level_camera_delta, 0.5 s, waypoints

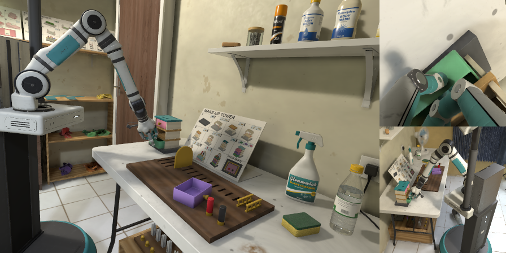R -190 356 1255, 28 85 44, 74 -48 46, 3, tips 0 -4 144, -20 7 93, 6 10 148, -7 10 148, -47 -15 147. Base. Camera 1153, 2 20 98, 100 -10 0

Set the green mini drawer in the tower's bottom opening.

R502499501500500500497t500500496i500500501m499497497r501498497l500500500 B500500500
